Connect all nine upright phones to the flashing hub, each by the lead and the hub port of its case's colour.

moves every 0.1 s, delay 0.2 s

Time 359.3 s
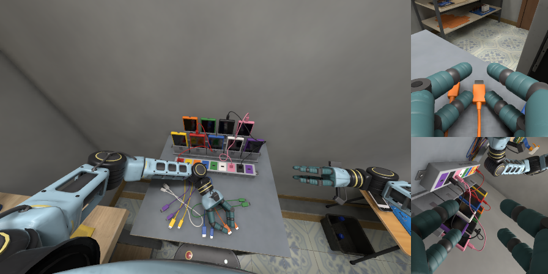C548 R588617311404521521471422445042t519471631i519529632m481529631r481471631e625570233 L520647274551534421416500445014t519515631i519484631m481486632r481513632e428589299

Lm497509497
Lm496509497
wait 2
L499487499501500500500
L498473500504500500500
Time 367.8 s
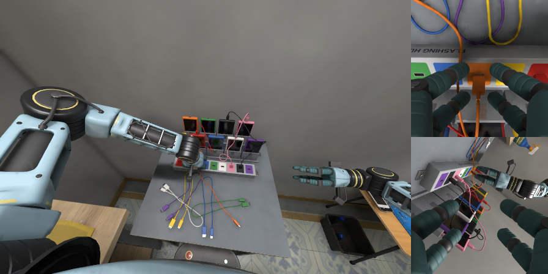C548 R588617311404521521471422445042t519471631i519529632m481529631r481471631e625570233 L489638334504594533401500511020t519518631i519482631m481481631r481518631e422547309

Lt500497500i500503500m500517495r500482494
Lm500520493r500480493
Lm500518493
Lm500516492r500487494
Lm500521488r500481490
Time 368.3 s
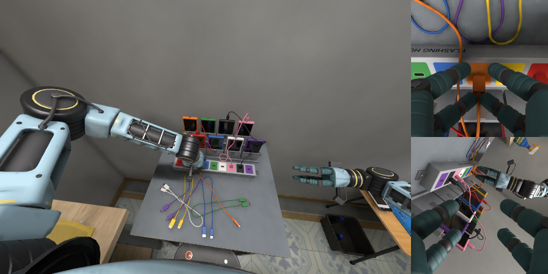C548 R588617311404521521471422445042t519471631i519529632m481529631r481471631e625570233 L489638334504594533401500511015t519515631i519484631m481491629r481508628e422547309

hold
hold
Lr500481490
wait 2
L499500499499500499500
L498503499
L498505499
L498506500
L498508500
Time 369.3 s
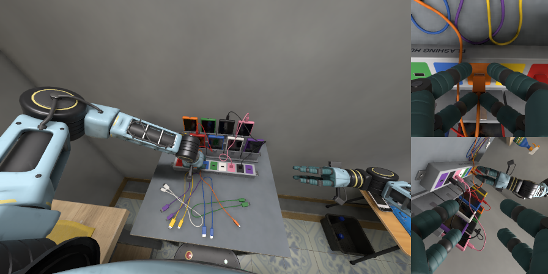C548 R588617311404521521471422445042t519471631i519529632m481529631r481471631e625570233 L489638334504594533401501511014t519515631i519485631m481491629r481507628e421547309

L498509500
L498510500
L498509500
L498510499
